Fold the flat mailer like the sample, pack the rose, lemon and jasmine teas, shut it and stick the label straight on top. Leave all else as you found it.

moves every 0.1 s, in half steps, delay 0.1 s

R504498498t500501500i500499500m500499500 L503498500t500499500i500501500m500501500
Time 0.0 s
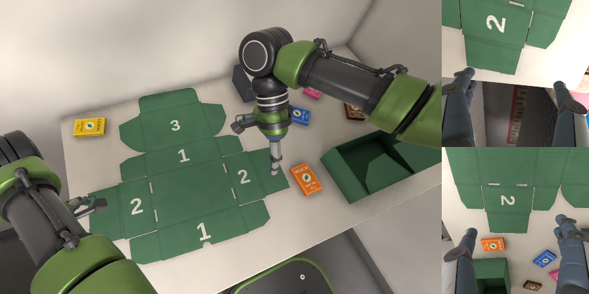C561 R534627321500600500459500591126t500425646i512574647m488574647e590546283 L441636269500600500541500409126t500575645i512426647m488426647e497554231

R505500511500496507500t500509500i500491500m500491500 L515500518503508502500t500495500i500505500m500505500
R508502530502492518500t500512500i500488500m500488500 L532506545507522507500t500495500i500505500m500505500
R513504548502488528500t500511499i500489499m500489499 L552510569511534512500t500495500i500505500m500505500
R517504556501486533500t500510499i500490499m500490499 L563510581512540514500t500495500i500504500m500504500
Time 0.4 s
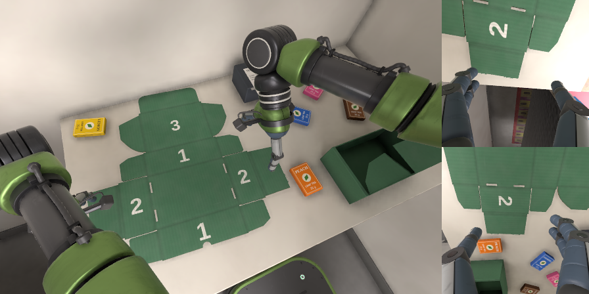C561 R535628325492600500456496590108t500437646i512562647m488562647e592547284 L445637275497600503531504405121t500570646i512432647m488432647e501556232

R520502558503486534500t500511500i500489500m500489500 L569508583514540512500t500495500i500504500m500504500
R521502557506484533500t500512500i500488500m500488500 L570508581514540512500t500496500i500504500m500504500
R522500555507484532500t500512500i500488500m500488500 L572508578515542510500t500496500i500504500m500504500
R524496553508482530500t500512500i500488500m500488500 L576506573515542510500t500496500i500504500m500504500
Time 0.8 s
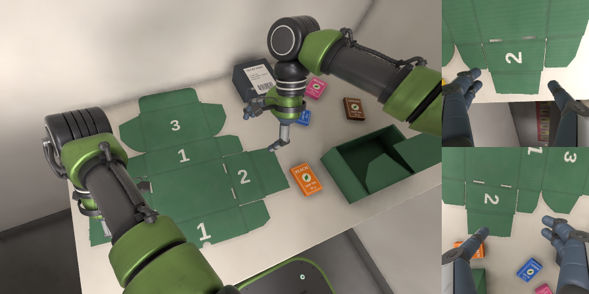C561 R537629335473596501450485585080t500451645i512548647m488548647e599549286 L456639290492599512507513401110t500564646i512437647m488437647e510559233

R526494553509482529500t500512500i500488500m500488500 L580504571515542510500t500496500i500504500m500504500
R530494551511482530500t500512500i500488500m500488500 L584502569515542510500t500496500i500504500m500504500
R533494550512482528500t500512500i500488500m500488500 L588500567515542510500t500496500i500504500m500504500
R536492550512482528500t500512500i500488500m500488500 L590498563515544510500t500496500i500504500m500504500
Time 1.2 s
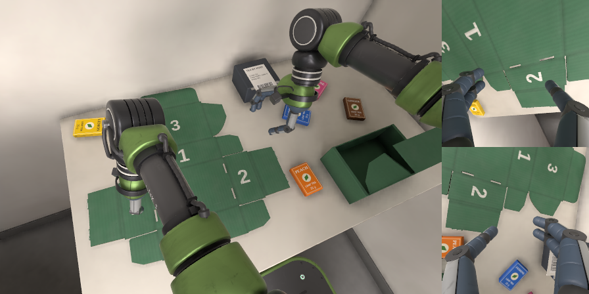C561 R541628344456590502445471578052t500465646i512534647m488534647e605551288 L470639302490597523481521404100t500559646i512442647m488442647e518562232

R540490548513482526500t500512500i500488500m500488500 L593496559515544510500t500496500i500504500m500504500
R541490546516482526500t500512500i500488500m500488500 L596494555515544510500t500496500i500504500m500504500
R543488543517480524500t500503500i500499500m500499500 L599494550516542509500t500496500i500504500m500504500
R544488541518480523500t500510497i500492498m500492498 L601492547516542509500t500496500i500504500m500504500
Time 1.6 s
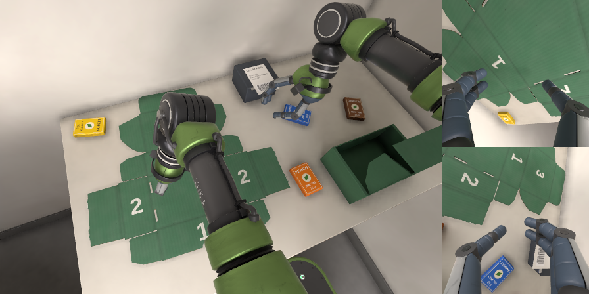C561 R548626353442582504442456569027t500478646i512522647m488522647e611553289 L486639312492594533456526414091t500554646i512446647m488446647e526565229

R548488539518480520500t500504500i500495500m500495500 L603492541516542509500t500496500i500504500m500504500
R551490536519480518500t500504500i500496500m500496500 L604490539514544508500t500496500i500505500m500505500
R553488535519480518500t500500501 L606488533514544508500t500496500i500505500m500505500
R556488532520478517500t500512495i500490497m500490497 L609486530514544508500t500496500i500505500m500505500
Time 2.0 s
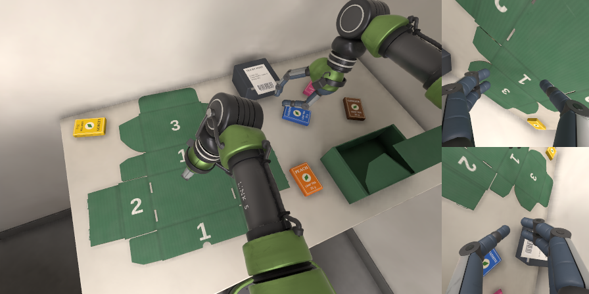C561 R556624360433574504440442556018t500483645i512518646m488518646e617555289 L504637320497590542434530431081t500549646i512452647m488452647e533567224

R559488532520478517500t500500501i500499500m500499500 L610484524514544508500t500496500i500505500m500505500
R561490528521478515500t500506498i500495499m500495499 L613482521517544507500t500496500i500505500m500505500
R562490527522478513500t500495502i500503501m500503501 L613482514515544506500t500496500i500505500m500505500
R564490523524478512500i500502501m500502501 L614480509515544506500t500495500i500505500m500505500
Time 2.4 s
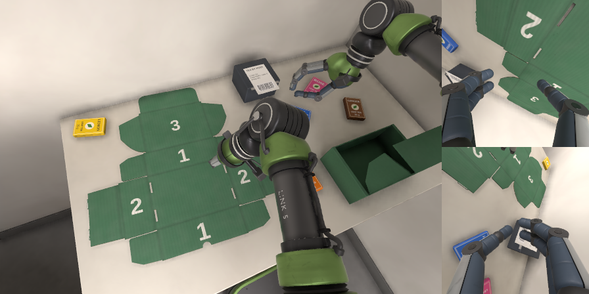C561 R566623365426567503440431540008t500488644i512513645m488513645e623556289 L523635324505586550418532453070t500545646i512457647m488457647e537569219

R565490519525478510500 L615480503515544506500t500495500i500505500m500505500
R567492516523478509500 L616478499515544506500t500495500i500505500m500505500
R570492515524478507500 L615478493517544507500t500495500i500505500m500505500
R573494515525478506500 L613474489517544507500t500495500i500505500m500505500
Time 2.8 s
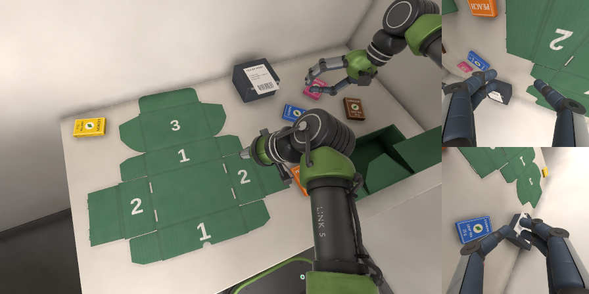C561 R577621369421562502440423522014t500484645i512515646m488515646e628558288 L544631325515582555407531479059t500539646i512463647m488463647e540570212

R574496510525478503500 L615474483517544504500t500495500i500505500m500505500
R575496509525478503500 L614474478517544504500t500495500i500505500m500505500
R559496507519482501500 L590478480512536504500t500495500i500505500m500505500
R535498503 L552486485509522501500t500495500i500505500m500505500
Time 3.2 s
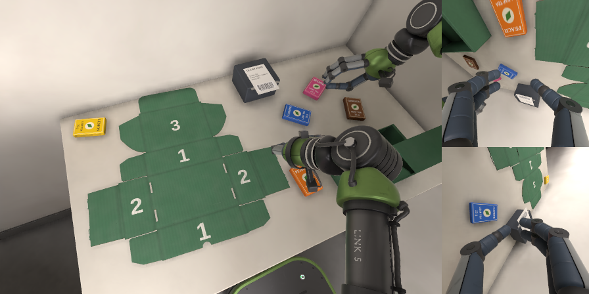C561 R590621371420560500440420503014t500484645i512515646m488515646e633560286 L563627322526578557404528505047t500533646i512469647m488469647e541571206

Lt500494500i500505500m500505500
Lt500494500i500506500m500506500
Lt500494500i500506500m500506500
L498500499500500500500t500494500i500505500m500505500
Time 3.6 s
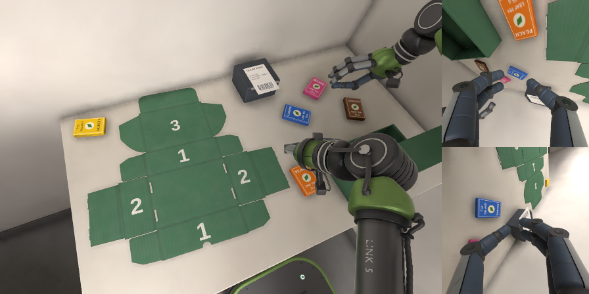C561 R591621371420560500440420500014t500484645i512515646m488515646e634560286 L565626321528577557405528510034t500526646i512475647m488475647e541571205

Lt500494500i500506500m500506500
Lt500494500i500506500m500506500
L500498497t500494500i500506500m500506500
Lt500494500i500506500m500506500
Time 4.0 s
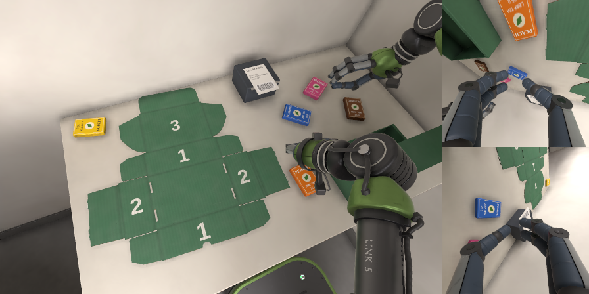C561 R591621371420560500440420501014t500484645i512515646m488515646e634560286 L565626321528577557404528510020t500518646i512482647m488482647e541571205

R498496496 L498496496t500494500i500506500m500506500
Lt500494500i500506500m500506500
Lt500494500i500506500m500506500
Lt500494500i500506500m500506500
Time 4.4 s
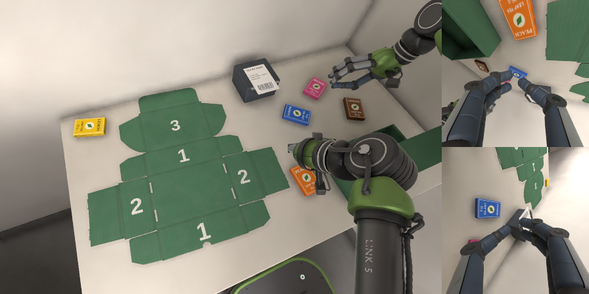C561 R591621371420560500440420501014t500484645i512515646m488515646e634560286 L565626321528577557404528510006t500511646i512489647m488489647e541571205

Lt500494500i500506500m500506500
Lt500498499i500502499m500502499
Lt500490495i500508496m500508496
Lt500480488i500516492m500516492 B501501501
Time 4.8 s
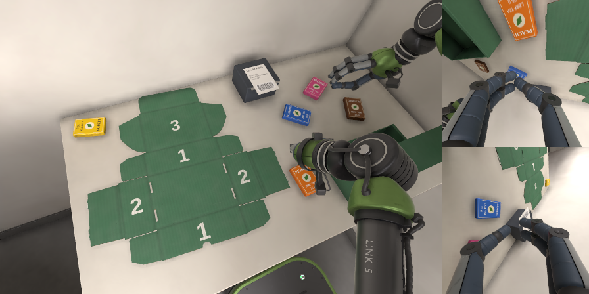C561 R591621371420560500440420501014t500484645i512515646m488515646e634560286 L565626321528577557404528510000t500505645i512494646m488494646e541571205

Lt500472481i500523487m500523487 B504507504
Lt500480488i500517492m500517492 B509518510
Lt500488493i500510495m500510495 B515531516
L488500496t500496498i500504498m500504498 B521542522
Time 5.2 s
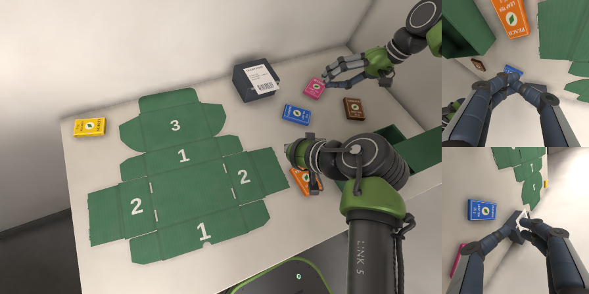C561 R580620371420560498440420499014t500484645i512515646m488515646e623560287 L555626321526577558404527507000t500499642i512498644m488498644e533571204

R488498496501498498500 Lt500502501i500499500m500499500 B525549526
R492498497 Lt500505502i500497501m500497501 B527554529
Li500498501m500498501 B527555530
B526554529
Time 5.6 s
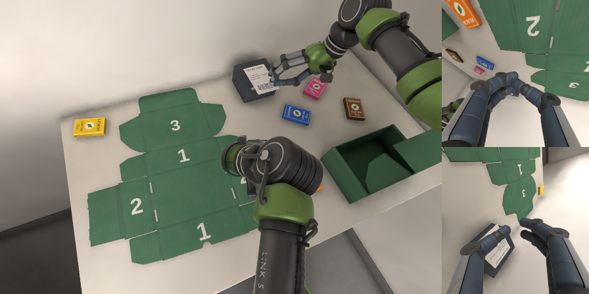C561 R538621370421560490440420493014t500484645i512515646m488515646e591560290 L518626317522577560404528499000t500502643i512496645m488496645e507571199

B523549527
B520541523
Li500498501m500498501 B515531517
B510520511
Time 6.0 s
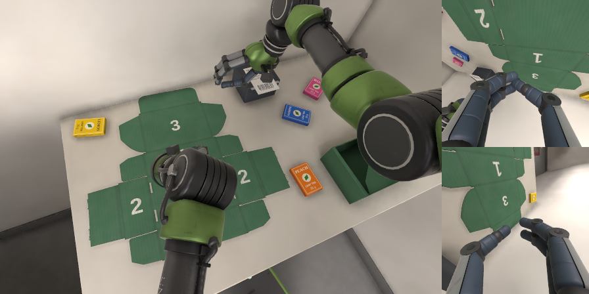C561 R506620365422561485441420489014t500484645i512515646m488515646e564560289 L489626311518577562404528492000t500502643i512496646m488496646e487571193

Lt500503501 B504508505
hold
hold
R503504500 L503504500i500499500 B500501500
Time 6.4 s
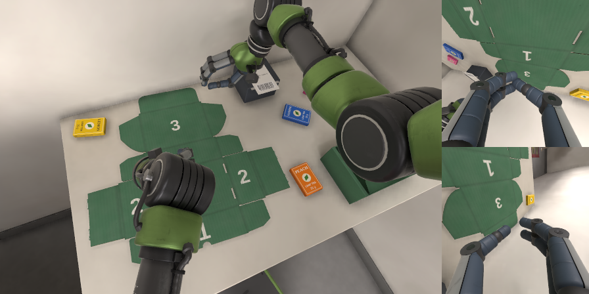C561 R503620365422560484441420488014t500484645i512515646m488515646e561560289 L487626311517577562404528491000t500504643i512495646m488495646e485571192

R495516497e497514505 L495518497e500516503
R491534496e498532503 L492536497t500495498i500504498m500504498e500534503
R493550495e499548502 L493552495t500484490i500514493m500514493e500548503
R501560498e499550504 L501560498t500475482i500522487m500522487e500552503
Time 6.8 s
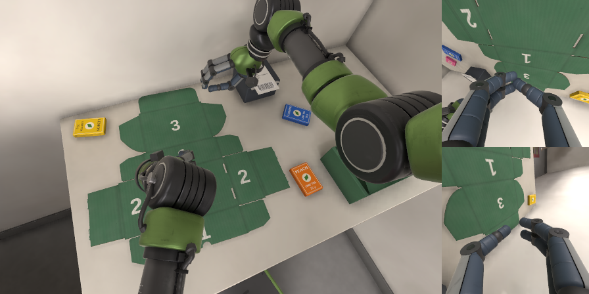C561 R502626364422560484441420488014t500484645i512515646m488515646e560564289 L486631311517577562404528491000t500502642i512496645m488496645e484575192

R506558499e499550504 L506556499t500481487i500517491m500517491e500552503
R504552498e499550502 L504552498t500489494i500510495m500510495e500552503
R502540497e500552500 L501540498t500496498i500504498m500504498e500552500
R500524497e500540500 L498524496t500502501i500499500m500499500e500540500
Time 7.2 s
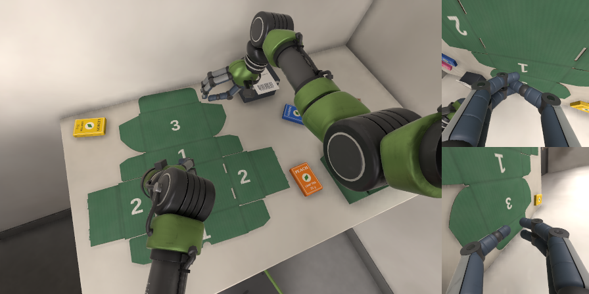C561 R503635365422560484441420488014t500484645i512515646m488515646e561573289 L487641311517577562404528491000t500499640i512498644m488498644e484584192

Lt500507503i500495502m500495502
hold
R500498497
L501500498
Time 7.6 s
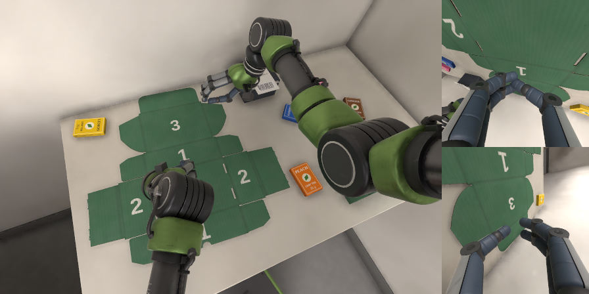C561 R503637365422560484441420488014t500484645i512515646m488515646e561576289 L486642311517577562404528491000t500504642i512494646m488494646e484587192

hold
Lt500491496i500508497m500508497
R515506493 L500516500t500479488i500518491m500517491
R545520481 L502552501t500474482i500523487m500522487
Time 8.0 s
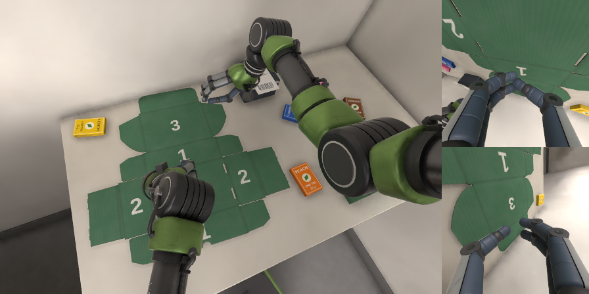C561 R503637364422560484441420488014t500484645i512515646m488515646e561576289 L487643311517577562404528491000t500501641i512496645m488496645e484587192

R577534471 L503570500t500481487i500517490m500517490
R595542466 L501554498t500490494i500510495m500510495
R585538470 L501524498t500496498i500504498m500505498
R554524479 Lt500502501i500499501m500500501
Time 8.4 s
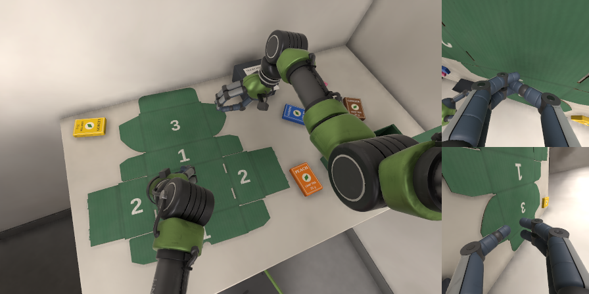C561 R517643360422560484441420489014t500484645i512515646m488515646e567580283 L487652311517577562404528491000t500499640i512498644m488498644e485587194

Lt500507503i500495502m500495502
Lt500507503i500495502
R500498497501500498500
Lm500497501
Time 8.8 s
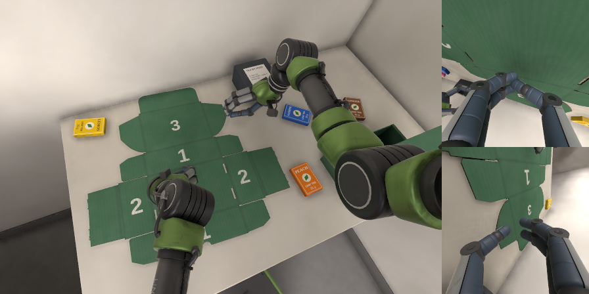C561 R520645359422560484441420488014t500484645i512515646m488515646e568580282 L487652311517577562404528491000t500502641i512495646m488495646e485587194

hold
Lt500491496i500508497m500508497
L500504497t500479488i500518491m500517491
L500508497t500474482i500523487m500522487
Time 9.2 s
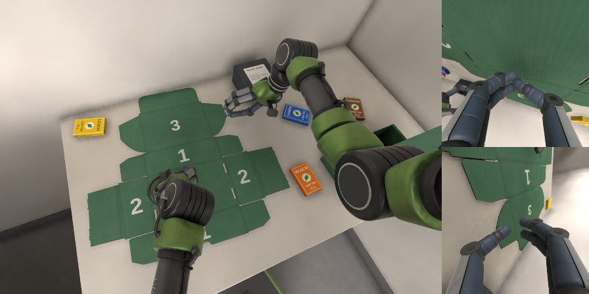C561 R520645359422560484441420488014t500484645i512515646m488515646e568580281 L487652311517577562404528491000t500501641i512496645m488496645e485587194

R498498499 L500512497t500482488i500516491m500516491
L500512497t500491494i500510495m500510495
L500514497t500497498i500504498m500505498
L500514497t500502501i500499501m500500501
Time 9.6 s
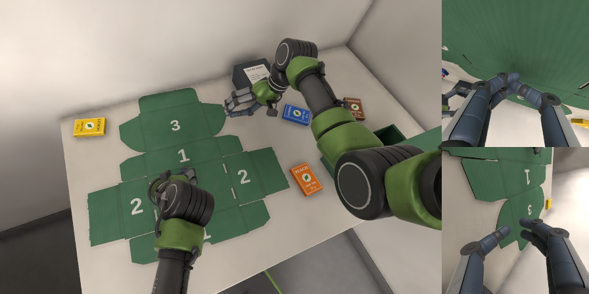C561 R520645359422560484441420488014t500484645i512515646m488515646e568580282 L487654311517577562404528491000t500499639i512498644m488498644e485587195

L500512497t500508504i500495503m500495503
L500498497t500507503i500495502m500495502
hold
Lt500505502i500495502m500497501
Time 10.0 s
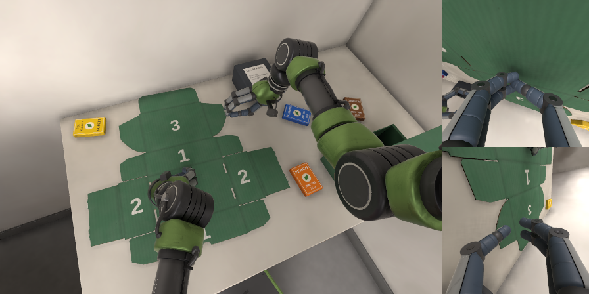C561 R520645359422560484441420488014t500484645i512515646m488515646e567580282 L487655311517577562404528491000t500503641i512496645m488494646e485587195

hold
Lm500501500
Lt500500501i500499501
Lt500497500i500502500m500504499
L498508499t500484493i500512494m500513494
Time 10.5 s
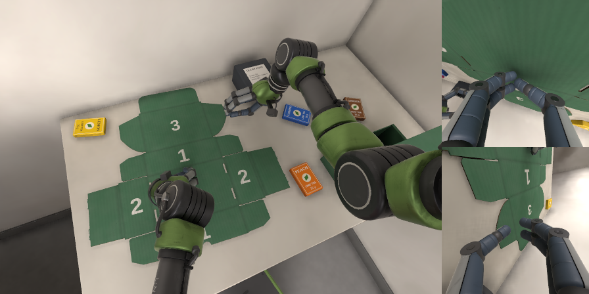C561 R520645359422560484441420488014t500484645i512515646m488515646e568580282 L487655311517577562404528491000t500506643i512493647m488494646e485587195

L498518499t500475484i500521488m500521488
L500526497t500475483i500523487m500521487
L496530495t500485490i500517491m500515491
L491532479t500493496i500511496m500509496
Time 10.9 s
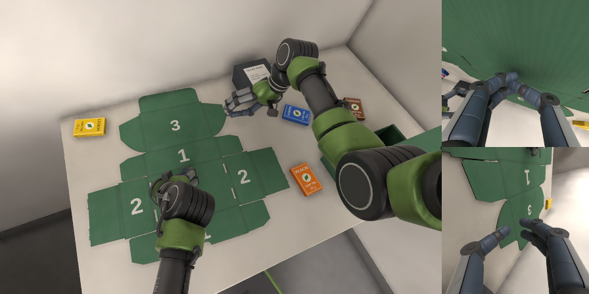C561 R520644358422560485441420488014t500484645i512515646m488515646e568580282 L488655312518576563405529492000t500497639i512497643m488499644e485587196

L483532454t500499499i500506499m500504498
L478530431t500505502i500502501m500499501
L478532413t500509504i500499502m500496502
L484528425m500496502
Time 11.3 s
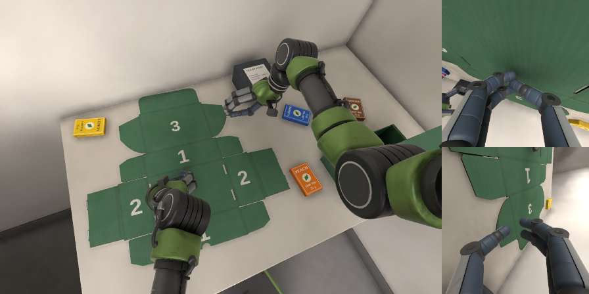C561 R520645359422560484441420488014t500484645i512515646m488515646e567580282 L485655306518575564405530492000t500501640i512489647m488497645e484587188

L491522454i500505500
L495518479i500509498
L497518490495500504500t500493497i500517495m500505497
Lt500481489i500526489m500515492
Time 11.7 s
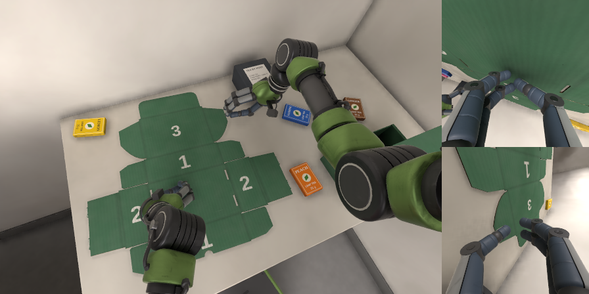C561 R520644359422560484441420488014t500484645i512515646m488515646e567580282 L484655301518576563405530491000t500505643i512484648m488495646e483588184

Lt500474481i500534483m500522486
Lt500482488i500531486m500518490
Lt500493496i500522491m500511495
Lt500500501i500514496m500506499
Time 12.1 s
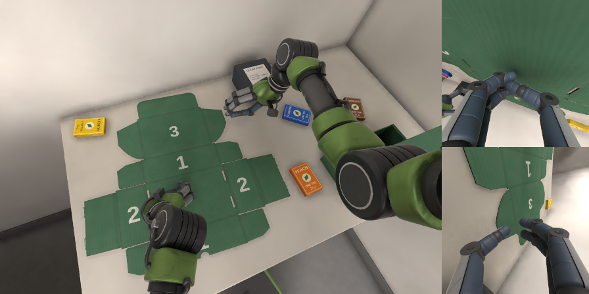C561 R520644359422560484441420488014t500484645i512515646m488515646e567580282 L485655301518576563405530491000t500494636i512493645m488498644e484588184

L494520491t500505503i500509498m500501501
L496522492t500511505i500504500m500496502
L496528492t500511505i500503500m500495502
L494532488t500510504m500495502
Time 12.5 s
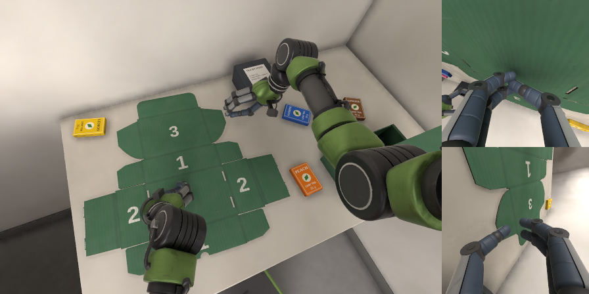C561 R520644358422560484441420488014t500484645i512515646m488515646e567580282 L484655301518576563405529491000t500499639i512492646m488498645e484588184

L488532479
L483532468
L479530461t500498499i500509498m500502499
L483528458t500485492i500520492m500513493
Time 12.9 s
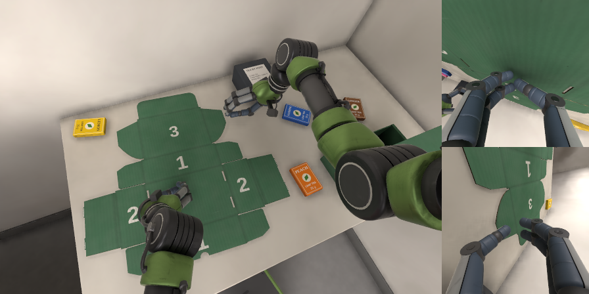C561 R520645359422560484441420488014t500484645i512515646m488515646e567580282 L482655300518575564405530492000t500506642i512486648m488494647e483588182

L490522469t500475485i500531486m500521488
L495520479t500478486i500532485m500519489
L496520488t500490494i500524490m500513494
Lt500498499i500515494m500508497
